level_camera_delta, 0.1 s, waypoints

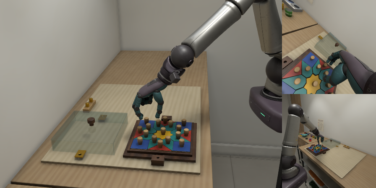R 8 513 991, -1 100 -1, -100 -1 6, 42, tips 15 18 124, 24 75 125, 7 75 126, -10 41 62, -22 39 56. Base. Camera 626, -2 40 92, 100 4 0

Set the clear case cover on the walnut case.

R371489522500501500501t500500500i500500500m500500500r500500503l501500501 B499501500
